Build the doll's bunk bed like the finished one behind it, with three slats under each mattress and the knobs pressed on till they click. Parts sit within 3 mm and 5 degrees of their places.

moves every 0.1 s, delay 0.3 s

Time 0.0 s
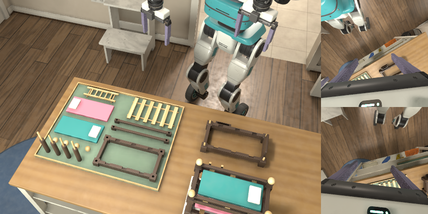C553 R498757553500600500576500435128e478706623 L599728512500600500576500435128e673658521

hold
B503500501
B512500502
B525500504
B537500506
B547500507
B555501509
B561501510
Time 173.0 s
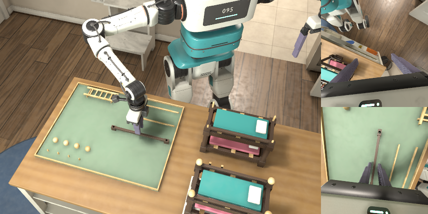C553 R480795444500600500528500596024e437707502 L657728498500600500595500531128e682657568

R500515501
R500511500
R500507500
R500504500
hold
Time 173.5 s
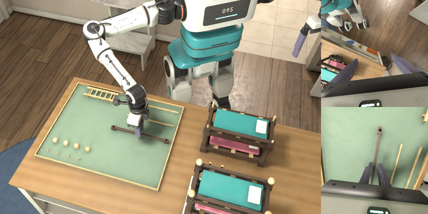C553 R480801445500600500528500596024e438708501 L657728498500600500595500531128e682657568

hold
R500500499500500500476
hold
R500500500
hold
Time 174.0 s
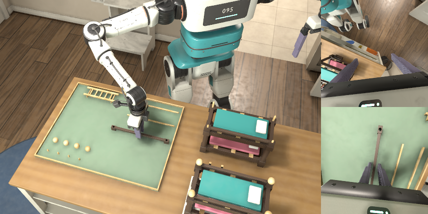C553 R480803445500600500528500596024e438708500 L657728498500600500595500531128e682657568

hold
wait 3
R501486500
R503471500
R508458500
R514451501
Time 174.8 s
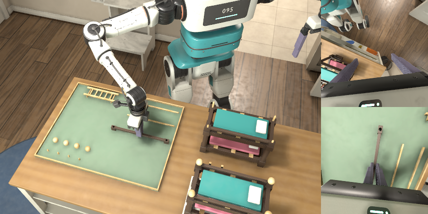C553 R480803445500600500528500596009e438709500 L657728498500600500595500531128e682657568

R521450500
R528453500
R534458501e511492479 Le500500501
R538461501
R542465501
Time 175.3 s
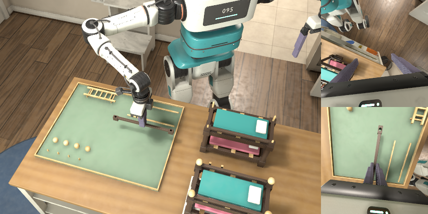C553 R486781445500600499528501596009e437706501 L657728498500600500595500531128e682657568

R546470502
R548474501
R550476500
R551479501e533485469
R552483502e536484471
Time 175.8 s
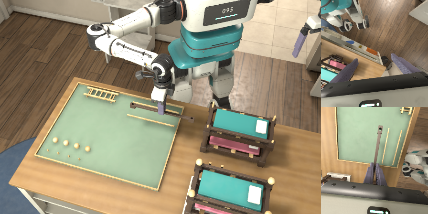C553 R507761446499600500528500596009e446702487 L657728498500600500595500531128e682657568

R553486501
R554488501
R554490501
R554493501
R555496501e547490485
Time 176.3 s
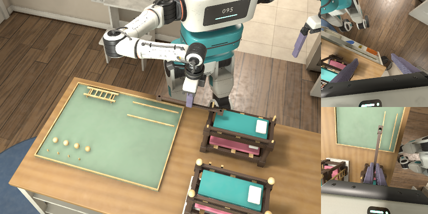C553 R535750446499600500528500596009e466694470 L657728498500600500595500531128e682657568

R555499501
R555502501
R553505501
R545509500
R535511500
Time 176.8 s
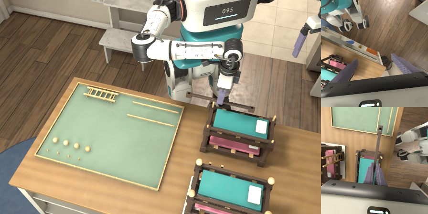C553 R565747447499600500528500596009e493689461 L657728498500600500595500531128e682657568

R523510500
R513508500
R506505499
R502502500
hold
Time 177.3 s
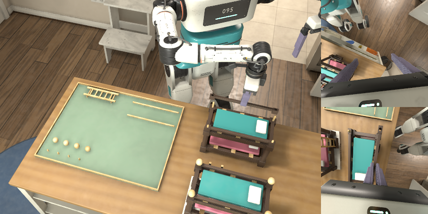C553 R587751448499600500528500596009e514691459 L657728498500600500595500531128e682657568

R500500500
hold
hold
hold
R500501500e501498500
R500504500e500499500
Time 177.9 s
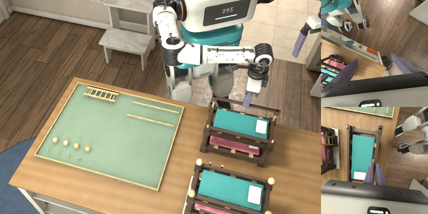C553 R589753448500600500528500596009e515692459 L657728498500600500595500531128e682657568

R500505500500499500500
R500505500
R500504499
R500505500
R500506500
R500506500
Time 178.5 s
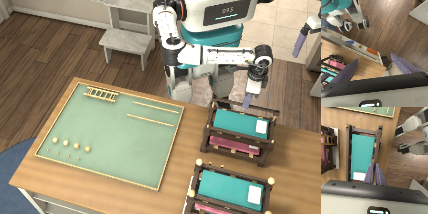C553 R589754448500600500527500596009e515692459 L657729498500600500595500531128e682657568

R500505500
R500505500
R500506500
R500506500
R500505500
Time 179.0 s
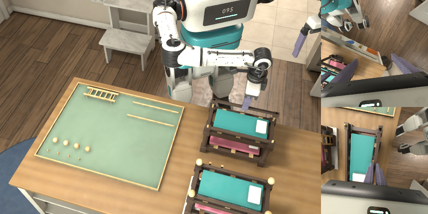C553 R589757448500600500527500596009e515694459 L657728498500600500595500531128e682657568

R500505500
R500505500
R500506500
R500506500
R500506500
